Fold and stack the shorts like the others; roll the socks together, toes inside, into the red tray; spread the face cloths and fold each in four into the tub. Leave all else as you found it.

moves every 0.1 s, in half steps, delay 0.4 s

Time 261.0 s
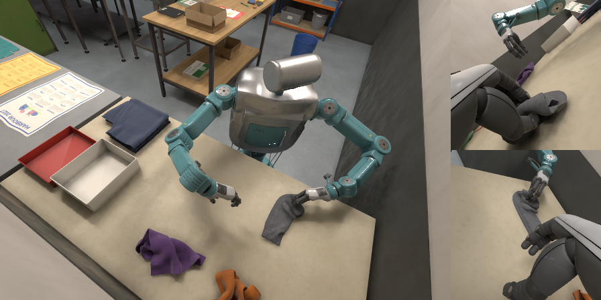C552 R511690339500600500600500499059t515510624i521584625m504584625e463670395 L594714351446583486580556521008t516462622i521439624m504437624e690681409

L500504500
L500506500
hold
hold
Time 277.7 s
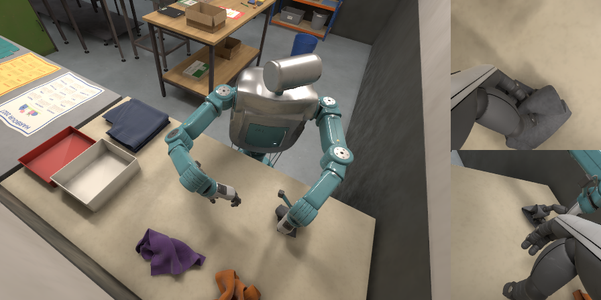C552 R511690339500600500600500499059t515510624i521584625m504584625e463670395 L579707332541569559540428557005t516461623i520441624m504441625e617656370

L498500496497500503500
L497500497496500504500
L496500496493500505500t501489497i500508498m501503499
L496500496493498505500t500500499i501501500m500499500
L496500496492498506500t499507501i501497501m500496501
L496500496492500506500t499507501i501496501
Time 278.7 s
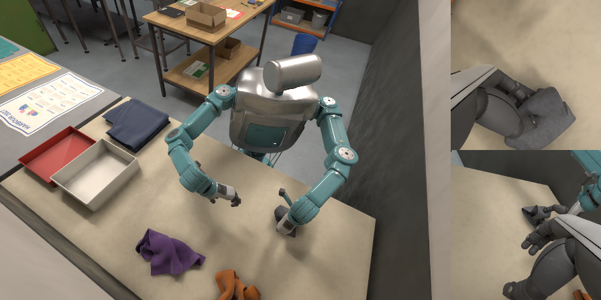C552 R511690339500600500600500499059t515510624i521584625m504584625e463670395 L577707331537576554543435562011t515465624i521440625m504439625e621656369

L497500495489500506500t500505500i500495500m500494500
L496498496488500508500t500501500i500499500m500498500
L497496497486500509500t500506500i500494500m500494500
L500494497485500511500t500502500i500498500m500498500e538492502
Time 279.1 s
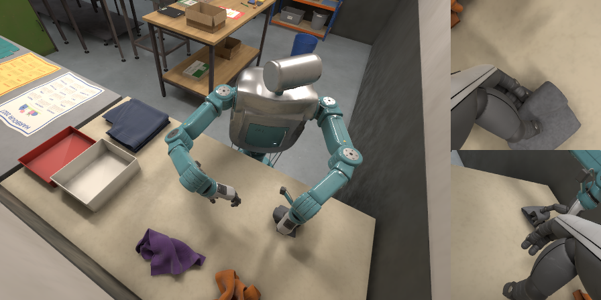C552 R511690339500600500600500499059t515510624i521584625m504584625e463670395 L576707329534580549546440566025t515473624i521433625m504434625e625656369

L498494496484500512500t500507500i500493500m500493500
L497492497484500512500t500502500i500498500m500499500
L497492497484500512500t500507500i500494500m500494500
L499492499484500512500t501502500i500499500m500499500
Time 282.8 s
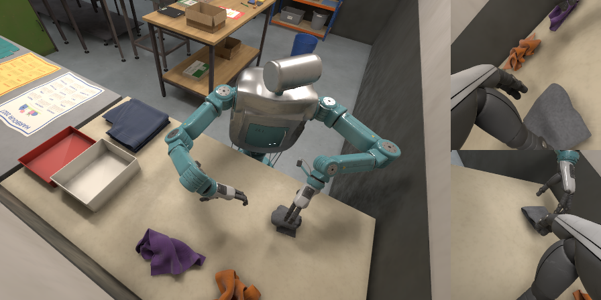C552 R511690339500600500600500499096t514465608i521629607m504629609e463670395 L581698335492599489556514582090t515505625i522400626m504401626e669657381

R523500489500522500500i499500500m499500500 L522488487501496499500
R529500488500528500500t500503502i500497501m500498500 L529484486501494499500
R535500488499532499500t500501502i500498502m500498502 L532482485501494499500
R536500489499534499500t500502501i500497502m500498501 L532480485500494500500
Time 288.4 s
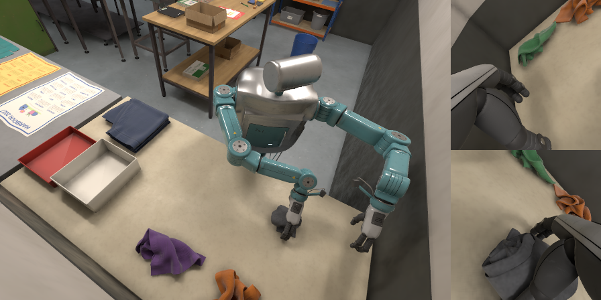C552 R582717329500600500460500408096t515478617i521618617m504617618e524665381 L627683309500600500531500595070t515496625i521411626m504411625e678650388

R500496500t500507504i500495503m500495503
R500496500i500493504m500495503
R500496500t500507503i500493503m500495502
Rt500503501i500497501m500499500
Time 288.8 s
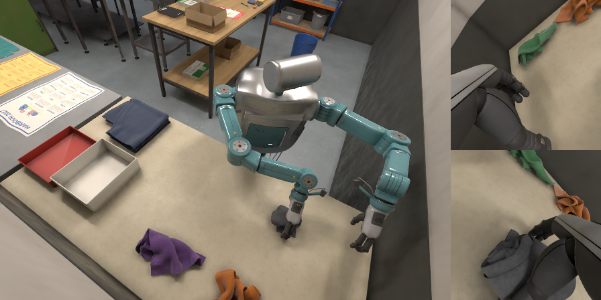C552 R582716329500600500460500408096t515481619i521613620m504613622e524665381 L627683309500600500531500595070t515496625i521411626m504411625e678650388

Rt500505502i500498501m500499500
Rt500501500m500498500
Rt500501500i500499500m500499500
Ri501500500m500497501
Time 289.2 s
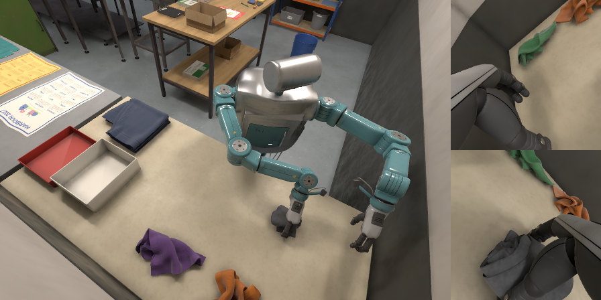C552 R582715329500600500460500408096t515488623i521606624m504607625e524665381 L627683309500600500531500595070t515496625i521411626m504411625e678650388

Rt500504501i500497500m500496500
R500498500i500498501m500498501
Rt500508502i499495501m500498500
Rt500501500i500499500
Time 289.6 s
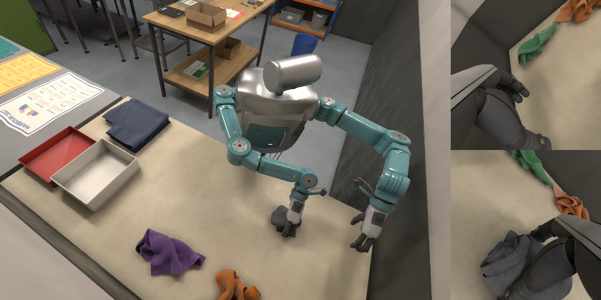C552 R582715329500600500460500408096t515489623i521603625m504606625e524665381 L627683309500600500531500595070t515496625i521411626m504411625e678650388

Rt501503501i500496500m500497500
Rt501506502i500498500m500496500
Rt501509502i500497500
hold
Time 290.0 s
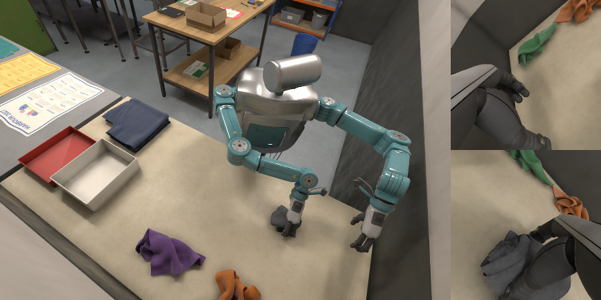C552 R582715329500600500460500408091t515495625i521599626m504603625e524664381 L627683309500600500531500595070t515496625i521411626m504411625e678650388

hold
Rm500499500
Rt500501500
Ri500503498m500499500
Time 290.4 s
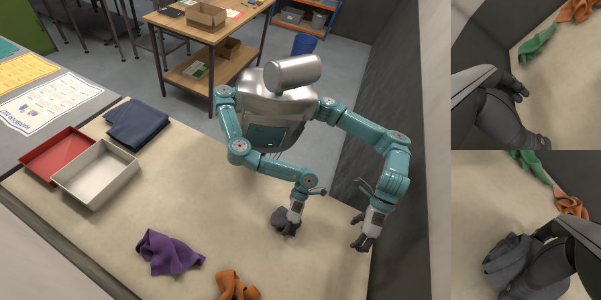C552 R582715329500600500460500408078t516501627i521590628m504599625e524664381 L627683309500600500531500595070t515496625i521411626m504411625e678650388

Rt500502500
Rm500499500
Rt500502500i500500499m500498500
Rt500503500m500497500
Ri500498500
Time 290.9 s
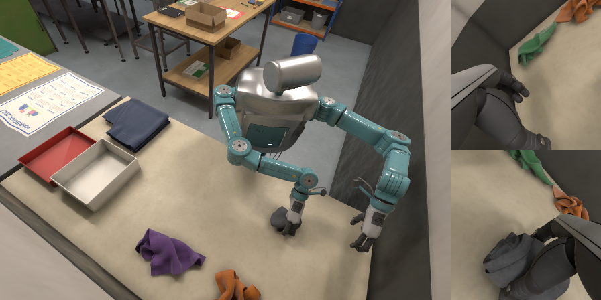C552 R582715329500600500460500408076t516503626i521590628m504598625e524664381 L627683309500600500531500595070t515496625i521411626m504411625e678650388

Rm500497500
Rt500502499i500498500
hold
Rt500502499i500498500m500498500
Rt500503499i500497499m500497500
Rt500504499i500496499m500496500
Rt500505500i500495500m500495500
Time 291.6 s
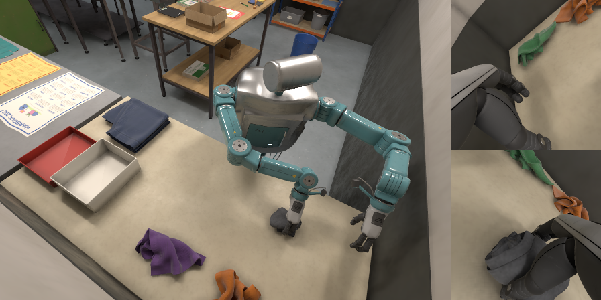C552 R582715329500600500460500408070t516507626i521589627m504594625e524664381 L627683309500600500531500595070t515496625i521411626m504411625e678650388

Rt500507500i500494500m500493500
Rt500507499i500493499m500493499
Rt500507499i500494499m500494500
Rt500508499i500493499m500493500
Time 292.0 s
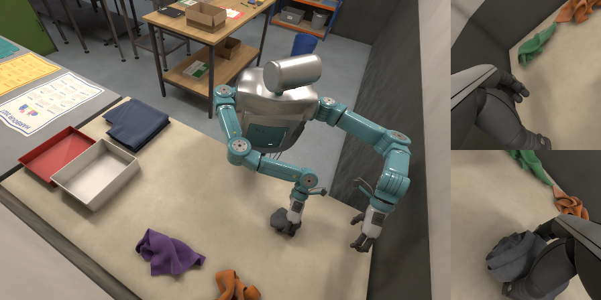C552 R582715329500600500460500408063t516511625i521585626m504591625e524664381 L627683309500600500531500595070t515496625i521411626m504411625e678650388

Rt500507499i500494500m500493500
Rt500504500
Rm500496500
Rt499500500i501498500m500497500
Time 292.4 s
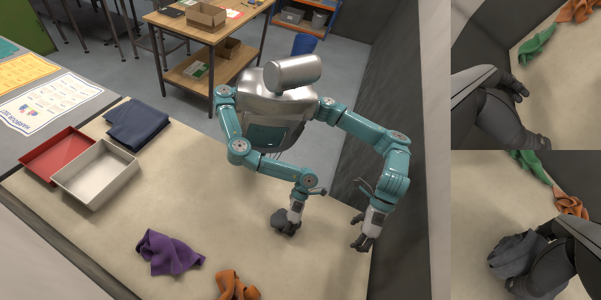C552 R582715329500600500460500408048t516518624i520578625m505583625e524664381 L627683309500600500531500595070t515496625i521411626m504411625e678650388

hold
Rm500498500
Ri500499500
Rt500499500
hold
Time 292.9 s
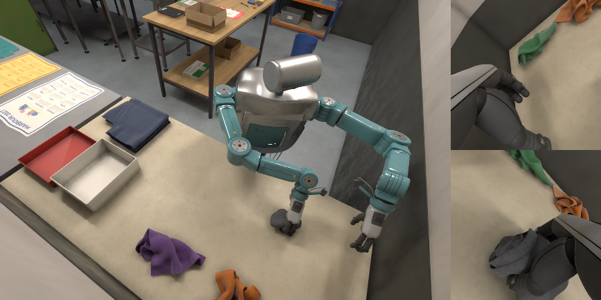C552 R582715329500600500460500408038t515521624i521573625m505576625e524664381 L627683309500600500531500595070t515496625i521411626m504411625e678650388

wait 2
Rt500501500m499498500
Rt500503500i500499500m499500500
Rt500507500i500496500m500498500
Rt501511498i500493499m500497499
hold
R500496500t500507499m500496500
R500492500t500501500i500498500m500498500
R500484500t500499501i500500501
R499476501m500499500
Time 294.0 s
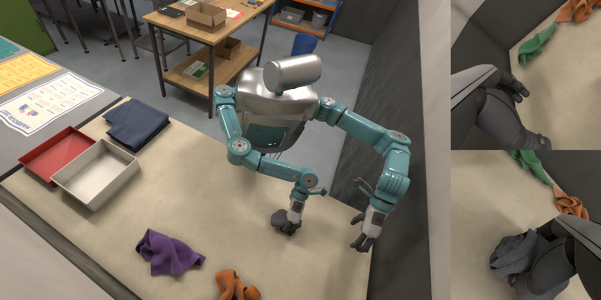C552 R582715329500600500460500408030t516526624i521569625m504573625e524664381 L627683309500600500531500595070t515496625i521411626m504411625e678650388

R497472500t500499500
R493472499
R491472498
R493474499
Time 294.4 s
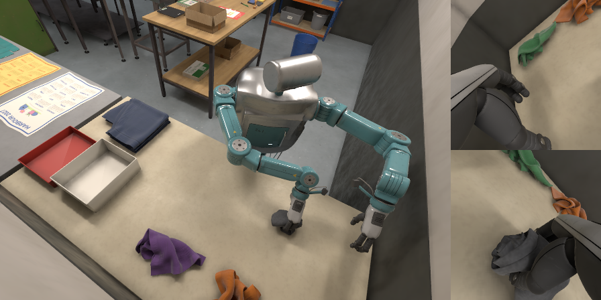C552 R582713329500600500460500408027t516527624i521567625m504571625e524664381 L627683309500600500531500595070t515496625i521411626m504411625e678650388

R494476500t500500501
R493480499e493482499
R493484499e493480499
R497490500t500501500e497484500
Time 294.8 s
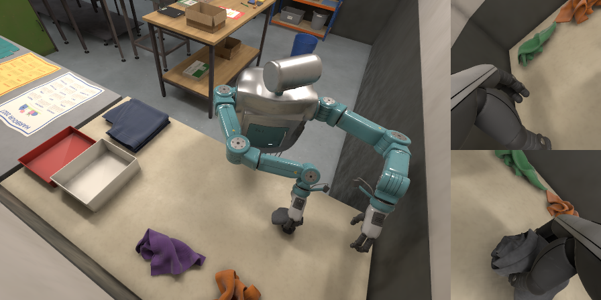C552 R581707329500600500460500408028t516526624i521568626m504570625e523661380 L627683309500600500531500595070t515496625i521411626m504411625e678650388

Ri500499500e500490500
R500500500m500499501
hold
hold
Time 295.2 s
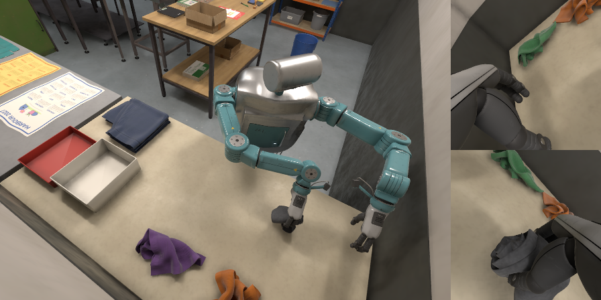C552 R580703329500600500460500408029t515525625i521568626m504570625e521657380 L627682309500600500531500595070t515496625i521411626m504411625e678650388

Rt500501500i500499500m500499500
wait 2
R500496500m500499500
R499492499i500500499
R496484499500498500500t500500499i500501500m500499500
R491476498
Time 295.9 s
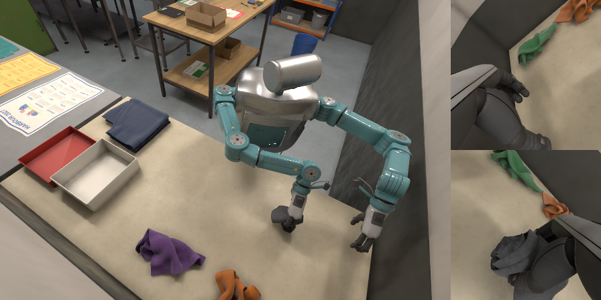C552 R580703329500600500460500408028t515525625i521567626m504570626e521656380 L627683309500600500531500595070t515496625i521411626m504411625e678650388

R484470494499498501500i500501500
R477466490499496501500t500502500i500499499m500497499e479472497
R467464486t500503500i500496499m500498499e470470498
R461464484500496500500t500507499i500494499m500497499
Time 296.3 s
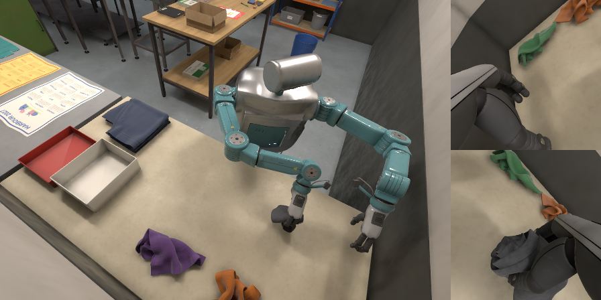C552 R579700329500600500460500408028t515525624i521568625m504569626e521655380 L627683309500600500531500595070t515496625i521411626m504411625e678650388

R455464481499496501500
R449466479497494500500t500506498m500498499
R445468478497492500500t500505499i500497500m500498500
R442470475497490500500
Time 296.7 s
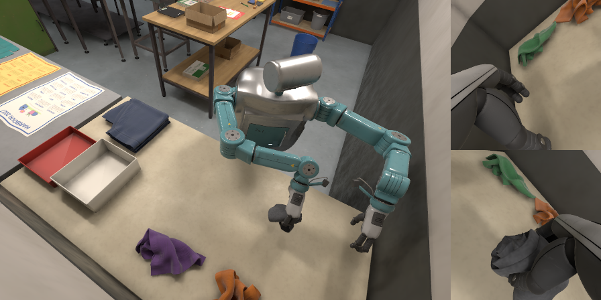C552 R573693327499600499462499407026t516526624i521566625m504567625e516650379 L627682309500600500531500595070t515496625i521411626m504411625e678650388

R442474475497492503500m500498500
R439478475497492503500t500505499i499496499m500497499e452486506
R438480474497492500500t500504499
R435480474497492500500t500503500i500498500m500498500
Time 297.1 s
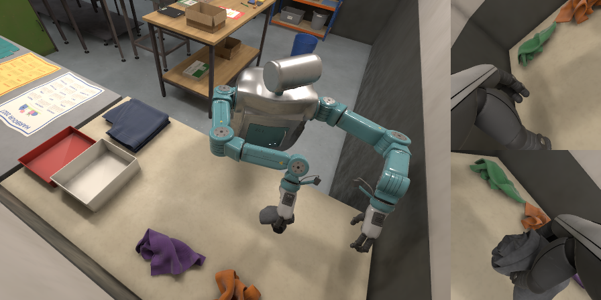C552 R562686322499600497467497406020t516530623i521564625m504566625e507647379 L627683309500600500531500595070t515496625i521411626m504411625e678650388

R435484474497492500500t500501500m500499500
R435486474497494500500i500499500
R432490474499494501500
R430494473499492501500t499501500
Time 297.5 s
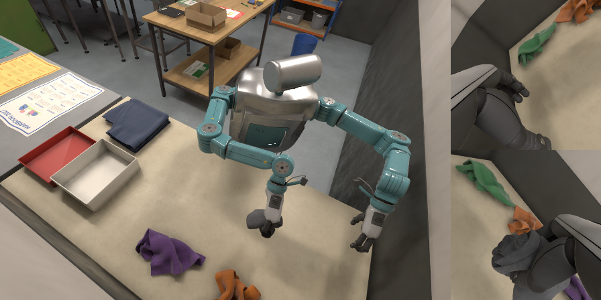C552 R547681316498600495474495404019t516530624i521563625m504565625e493645381 L627683309500600500531500595070t515496625i521411626m504411625e678650388

R430496473497490500500e453500517
R429496474497490500500i500499500
R429496474497492500500m500499500
R429498474499492499500t500501500
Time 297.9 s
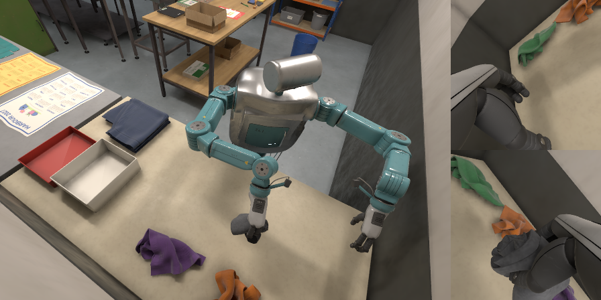C552 R535679311498600494478493403020t516529624i521563625m504565625e485646383 L627683309500600500531500595070t515496625i521411626m504411625e678650388

R429498474499492499500
R428498476499492501500
R429498477499492501500t500502500
R431498476497492500500
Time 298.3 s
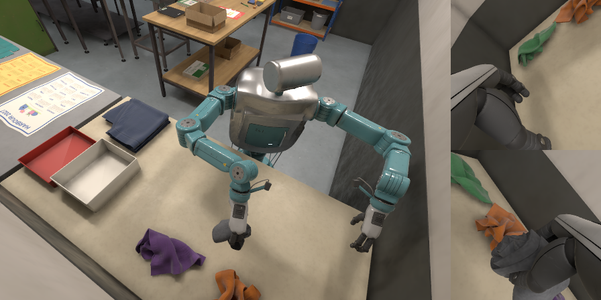C552 R518678305499600492486492401022t515528624i521564626m504565625e474647387 L627683309500600500531500595070t515496625i521411626m504411625e678650388

R436498478497492500500
R444500482499494501500e488498508
R461500487499496501500
R477500493
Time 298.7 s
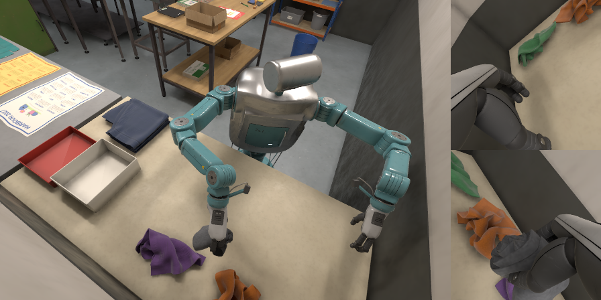C552 R505677300499600491491491401022t515527625i521564626m504565625e470648389 L627683309500600500531500595070t515496625i521411626m504411625e678650388

R489500498
hold
hold
hold
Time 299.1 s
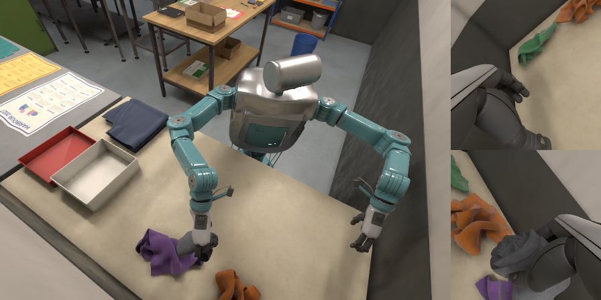C552 R494677297499599490495490401022t516527625i521564626m504565625e467649391 L627682309500600500531500595070t515496625i521411626m504411625e678650388

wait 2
B499498499
B498492494
B496483488
B493473482
B490464476
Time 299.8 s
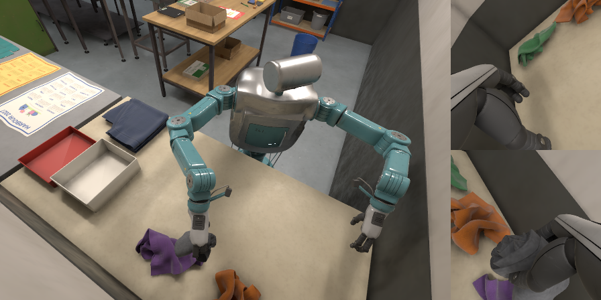C552 R493677297499599490495490401022t516527625i521564626m504565625e467649391 L627683309500600500531500595070t515496625i521411626m504411625e678650388

R497500500500498497500 B487457471
B485451467
R499500501500500500500 B484445463
B483441459
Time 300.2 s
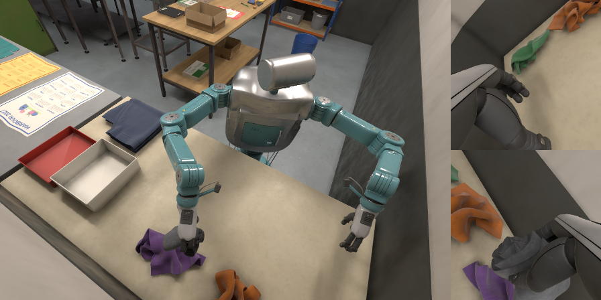C552 R481677302498599490492490401022t516527625i521564626m504565625e458649397 L615683309499600500534500594070t515496625i521411626m504411625e669650387

B481438457
B481436456
L501498501 B481435456
B481436456
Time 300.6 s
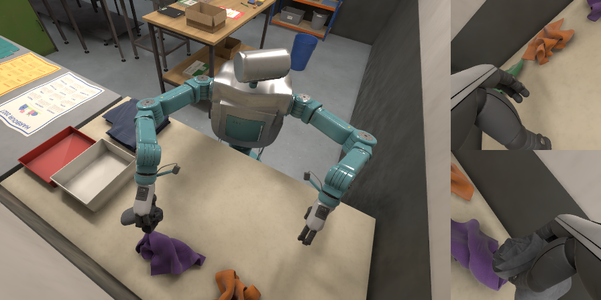C552 R437677323498599490481490402022t515527625i521564626m504565625e421649424 L571683315499600500545500589070t515496625i521411626m504411625e629650386

B481438458
B482441460
B484446463
B486452466
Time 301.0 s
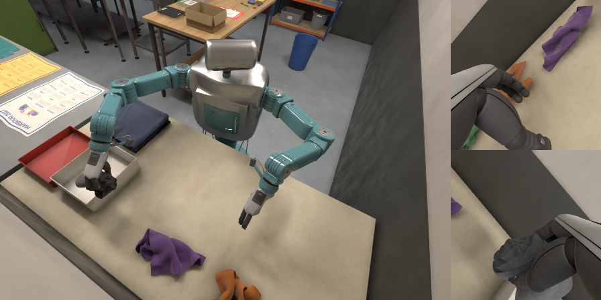C552 R395677350497599490469490405022t515527625i521564626m504565625e395649448 L528683326500600500555500583070t515496625i521411626m504411625e598650389

B488459471
B490466477
B493474483
Rm500499500 B495483488
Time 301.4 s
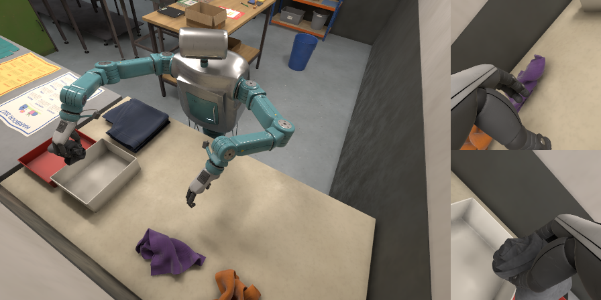C552 R355677384496599491458490410022t515527625i521564626m504565625e367649481 L484682344500600500565500576070t515496625i521411626m504411625e561650397

B498492494
hold
hold
hold
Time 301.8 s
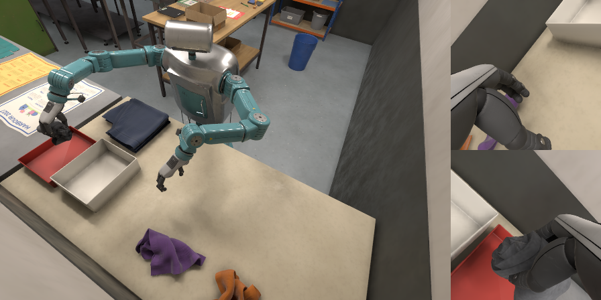C552 R334677406495599491451490413022t515527625i521564626m504565625e353649502 L458682357500600500571500571070t515496625i521411626m504411625e540650404

hold
hold
hold
R499506499
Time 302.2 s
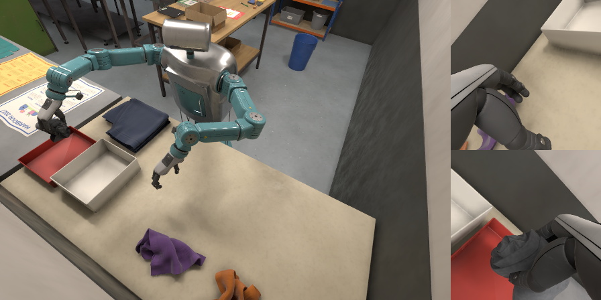C552 R331677409495599491450490414022t515527625i521563626m504564626e351649505 L456683358500600500571500570070t515496625i521411626m504411625e537650405

R499514499
R496526496501500499500
R493534496504500498500
R491542495504500498500
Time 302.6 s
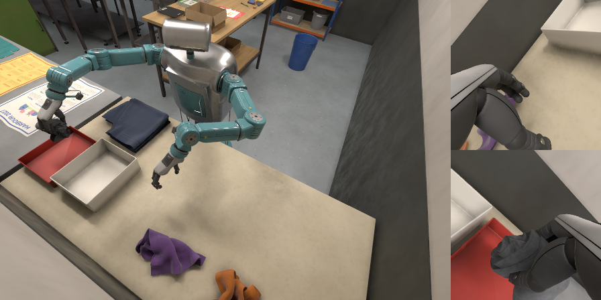C552 R331677409495599491450490414022t515527625i521563626m504564626e351649505 L456682358499600500571500570070t515496625i521411626m504411625e537650405

R493546493504502498500
R493546493503502497500
R493544493503500497500
R493540496504500498500
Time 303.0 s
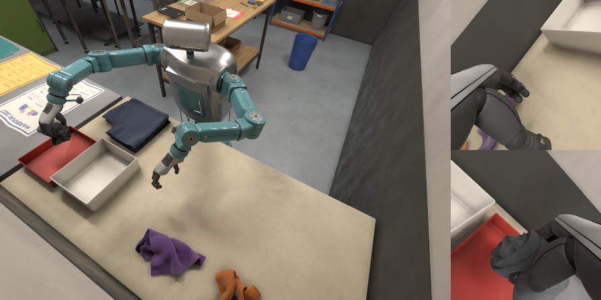C552 R330685408496600493450492414022t515527625i521563626m504564626e352652504 L455682358499600500571500570070t515496625i521411626m504411625e537650405

R494538498504500498500
R496536496504500498500
R497532497504502498500
R499530499
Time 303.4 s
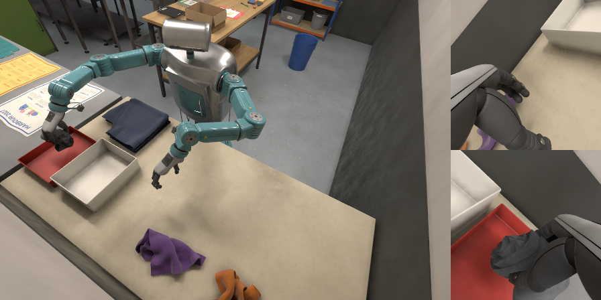C552 R328694407498600496449495414022t515527625i521563626m504564626e353656501 L455682358500600500571500570070t515496625i521411626m504411625e537650405

R497530500501500499500
R497530500
R499530499
R499530499
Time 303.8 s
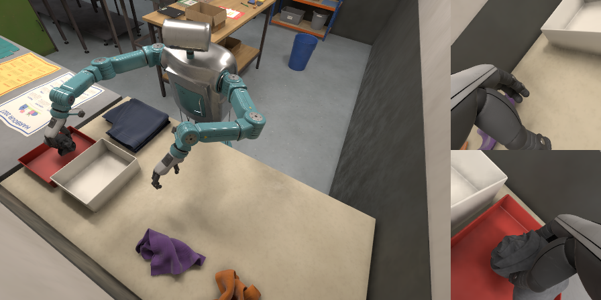C552 R327700407499600499449498414022t515527625i521563626m504564625e354658500 L455682358500600500571500570070t515496625i521411626m504411625e537650405

R497530500
R497528500501500499500e504504496
R499522499
R500514500
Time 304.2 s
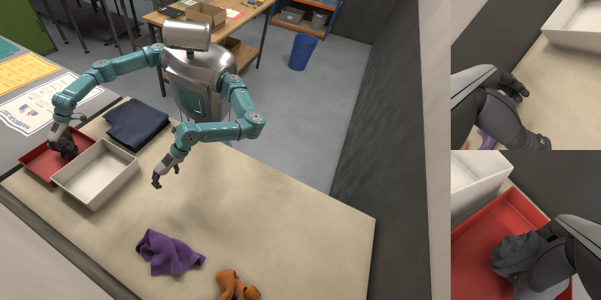C552 R327708407499600499449499414022t515527625i521563626m504564625e355662499 L455682358499600500571500570070t515496625i521411626m504411625e537650405

R500512500
hold
R500502500
hold
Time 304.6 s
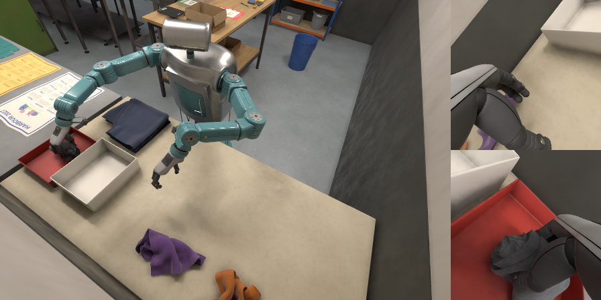C552 R327712407500600500449500414022t515527625i521563626m504564625e355663499 L456682358499600500571500570070t515496625i521411626m504411625e537650405

hold
R500502500503500500500
Rt500501500i500501500m500501500
Rt500495500i500507500m500507500
Rt500492500i500511500m500510500
Rt500491499i500511499m500510499
